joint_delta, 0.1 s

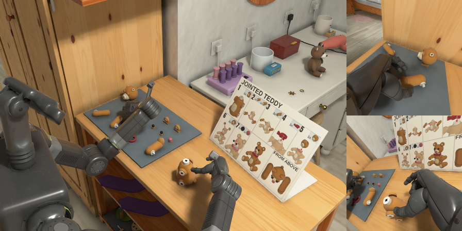R joints 76 40 -73 84 113 -35 31, 572 -23 114, -26 83 -49, 96 26 -7, 44, tips 15 6 124, 15 87 126, 6 43 74, -10 40 66, -21 39 59. L joints 46 6 1 81 -56 -108 123, 551 463 60, 48 52 -70, 74 -68 0, 49, tips 15 -15 124, 24 -79 125, 6 -79 125, -10 -40 66, -21 -39 60. Torso joints 211. Base. Camera 27 -764 1028, 40 69 -61, 86 -51 -1

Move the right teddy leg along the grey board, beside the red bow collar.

R440432584365610372277501t500500500i500500500m500500499r500500500l500500500 L500500500501500499499499t500500500i500500500m500500500r500500500l500500501 B500500500
